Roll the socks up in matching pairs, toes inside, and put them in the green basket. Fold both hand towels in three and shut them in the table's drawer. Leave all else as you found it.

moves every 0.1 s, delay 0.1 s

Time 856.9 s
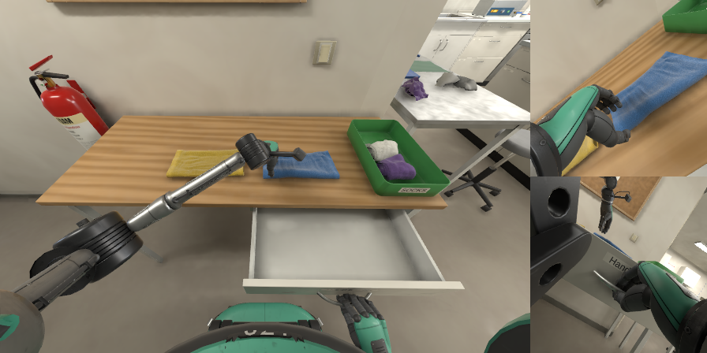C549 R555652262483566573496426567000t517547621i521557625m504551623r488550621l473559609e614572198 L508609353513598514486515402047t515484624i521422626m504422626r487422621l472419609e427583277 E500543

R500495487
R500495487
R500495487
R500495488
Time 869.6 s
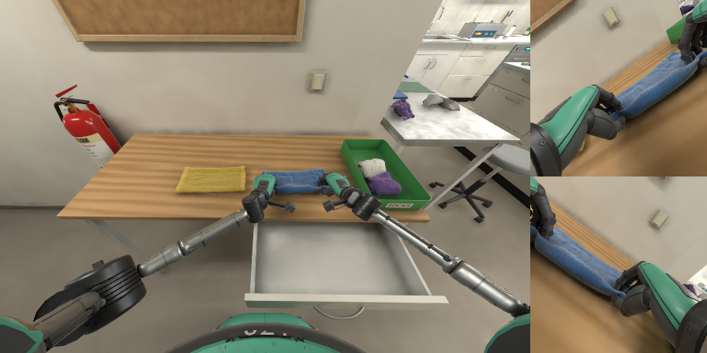C546 R558638363483587545488452587007t516539622i521559624m504562624r488559622l472560609e607586247 L508638363517587545487548413007t517459621i522437625m504436624r487439622l472437609e430596267 E500543

R500501500507500501500t501514495r500499500 L500501501506500499500t500489496m501504499
R500501500r500499500l500499500 L500501501
Ri500490497 Lm500505499l500501500
Rt501514495m500495499r500498500l500499500 Lt501488496i499512497r500501500
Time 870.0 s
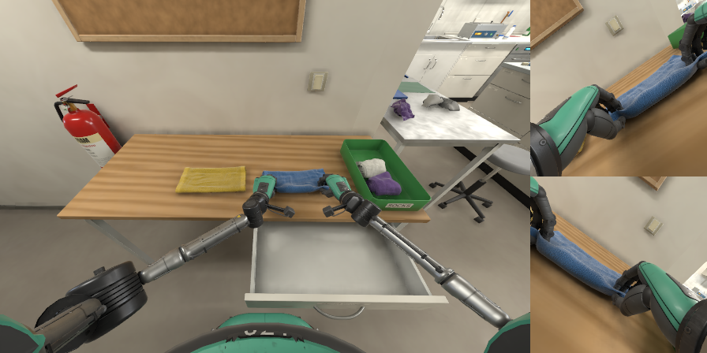C546 R558638364482584552488446583005t516540622i521560625m504561624r488558622l473559609e603591243 L508638363518584551488554416007t517458621i521437625m504436625r487440622l472439609e431598264 E500543

R500501501l500499500 Lr500502500
Ri499489496m500494498 L500501501t501487495i500513496m501505498l500501500
Rt501515494r500498500l500499500 Li500514496m501506498r500503500l500502500
R500501501l500499500
Ri500488496
Lt500486494m500506498
L500502500
R500502501m501494498
Rl500499500 L500502501500500500500r500502499l501501500
R500501500 Li499514495
